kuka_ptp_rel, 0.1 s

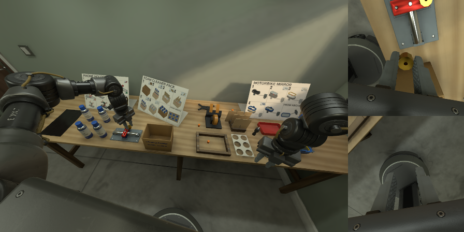R joints 111 43 -119 129 -70 3 12, 419 -289 242, 0 0 -100, -34 -94 0, 31. L joints 92 50 -111 91 -71 1 20, 522 413 150, 0 0 -100, 93 -36 0, 22. Torso joints 829. Base. Camera 128 21 726, 68 17 -71, 24 -97 0

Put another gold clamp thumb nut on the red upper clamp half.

R: PTP_REL {A1 0.02, A2 -0.03, A3 0.01, A4 0.05, A5 -0.01, A6 -0.01, A7 0.08}
L: PTP_REL {A1 -1.74, A2 1.46, A3 0.76, A4 -2.34, A5 0.81, A6 0.01, A7 4.89}
L: GRIP(0.3)
